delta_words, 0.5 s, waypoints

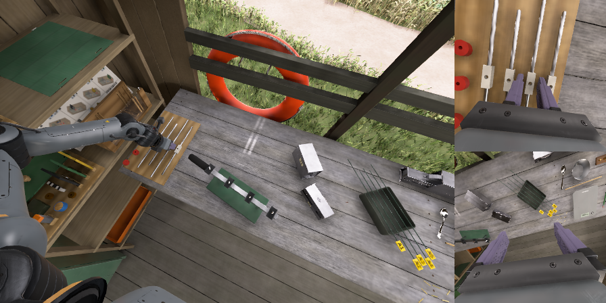R 633 309 72, 0 100 2, 87 1 -49, 94. L -283 769 411, 14 94 31, 91 0 -41, 30. Base. Camera 797, 0 90 44, 100 0 0

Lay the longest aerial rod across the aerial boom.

R right 0 L right 0 close 30
